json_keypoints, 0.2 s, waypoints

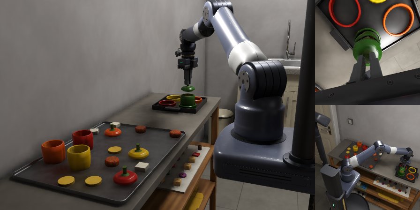R 445 -502 145, 0 1 -100, -30 -95 -1, 12. Base. Camera -3 917 461, 38 -88 -28, -92 -39 -3
{"arm": {"points": [444.9, -502.6, 265.2, 449.9, -486.5, 145.4, 440.2, -516.9, 145.1]}, "base": [0.0, 0.0, 0.000]}

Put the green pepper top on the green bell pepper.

{"arm": {"points": [446.5, -504.7, 263.3, 451.0, -489.7, 143.5, 442.1, -517.7, 143.2]}, "base": [-0.1, -0.2, 0.000]}
